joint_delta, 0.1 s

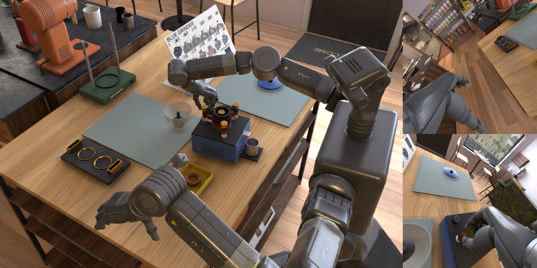R joints 105 6 -124 40 109 -115 157, 563 -213 184, 1 -1 -100, -67 -74 0, 17, tips 16 30 124, 23 59 124, 7 64 126, -10 43 56, -22 42 51. L joints 11 109 19 94 106 -79 10, 399 487 408, 0 0 -100, -100 0 0, 96, tips 15 12 123, 21 -106 124, 4 -106 125, -13 -107 122, -28 -104 102. Torso joints 296. Base. Camera 27 858 1142, 34 -65 -68, -90 -44 -2

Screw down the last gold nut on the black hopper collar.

R516517504560484523468486t499502499m500499499r500499500l501499501 L501499500500500500500500 B500500500
